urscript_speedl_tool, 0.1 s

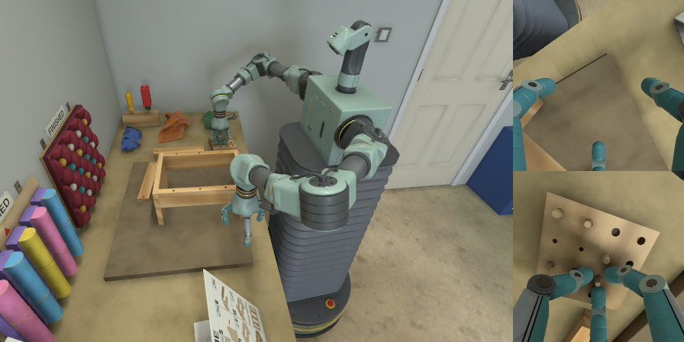R -135 854 1290, 0 100 1, 16 1 -99, 17, tips 0 -16 146, 14 8 146, -14 8 147. L 6 736 629, 0 100 0, 16 0 -99, 108, tips 0 62 147, 53 -32 147, -54 -31 147. Base. Camera 900, 4 63 78, 100 -6 0

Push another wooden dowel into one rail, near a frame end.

speedl(in_tool([0.000, 0.000, 0.000, 0.00, 0.00, 0.00]), a=5) # right
rq_move(240) # right
set_thumb([0.000, 0.016, 0.000]) # right
set_index([0.000, 0.000, 0.000]) # right
set_middle([0.000, 0.000, 0.000]) # right
speedl(in_tool([0.000, 0.000, 0.000, 0.00, 0.00, 0.00]), a=5) # left
rq_move(61) # left
set_thumb([0.000, 0.000, 0.000]) # left
set_index([0.000, 0.000, 0.000]) # left
set_middle([0.000, 0.000, 0.000]) # left
set_base([0.000, 0.000, 0.00])
